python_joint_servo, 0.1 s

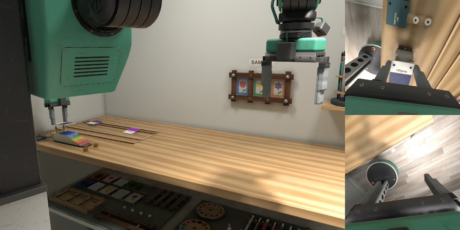R joints 0 125 -20 132 -72 53 -151, 362 -449 321, 0 0 -100, 0 -100 0, 110. L joints 56 107 -103 109 94 -46 -75, 233 617 95, -4 -13 -99, 95 31 -8, 57. Torso joints 821. Base. Camera -257 -757 424, 64 73 -22, 75 -66 -1
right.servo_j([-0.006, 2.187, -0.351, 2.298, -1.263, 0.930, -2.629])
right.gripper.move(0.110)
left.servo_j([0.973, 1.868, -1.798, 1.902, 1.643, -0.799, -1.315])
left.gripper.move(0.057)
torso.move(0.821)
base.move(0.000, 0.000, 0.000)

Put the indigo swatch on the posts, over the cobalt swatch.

left.servo_j([0.969, 1.861, -1.806, 1.895, 1.642, -0.787, -1.316])
left.gripper.move(0.048)
